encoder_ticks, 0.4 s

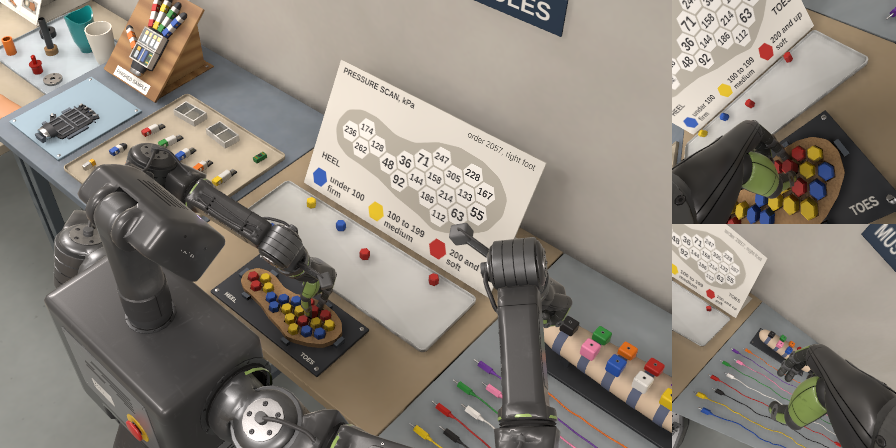R joints 108 73 -79 111 -91 93 -140, 424 -332 359, -18 3 -98, 98 -2 -18, 38, tips 15 21 124, 24 73 125, 6 73 125, -10 40 66, -21 39 59. L joints 71 40 -98 115 44 -75 85, 413 116 40, -24 -1 -97, -97 -2 24, 8, tips 15 -30 125, 15 -61 126, 7 -44 69, -10 -41 61, -22 -40 55. Torso joints 468. Base. Camera -285 -708 1373, 48 51 -71, 70 -71 -4
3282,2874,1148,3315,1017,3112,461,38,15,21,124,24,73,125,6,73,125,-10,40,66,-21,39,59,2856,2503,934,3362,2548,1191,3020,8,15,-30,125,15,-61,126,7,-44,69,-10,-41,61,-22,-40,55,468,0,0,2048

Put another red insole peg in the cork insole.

3283,2875,1149,3316,1018,3112,461,38,15,21,124,23,74,125,6,73,125,-10,40,65,-21,39,59,2858,2505,936,3369,2546,1185,3022,0,16,-36,123,15,-58,125,7,-44,69,-10,-41,60,-22,-40,55,468,0,0,2048
